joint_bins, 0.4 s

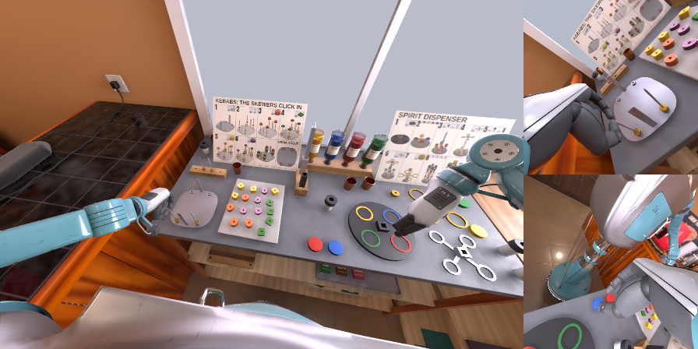R joints 42 59 -35 100 106 -105 -90, 347 -313 202, 0 0 -100, -59 81 0, 10, tips 15 29 124, 16 65 125, 6 44 74. L joints -17 75 -16 127 12 -49 63, 366 373 91, 10 9 -99, -99 1 -10, 1, tips 19 -34 106, 19 -56 108, 7 -45 62. Torso joints 427. Base. Head 9 49. Camera 111 12 621, 65 10 -75, 15 -99 0

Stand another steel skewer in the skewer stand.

128 128 128 128 128 128 128 28 128 128 128 128 128 128 128 128 128 169 120 118 124 162 111 99 20 127 128 128 128 125 128 127 128 134 128 128 128 128 128 128
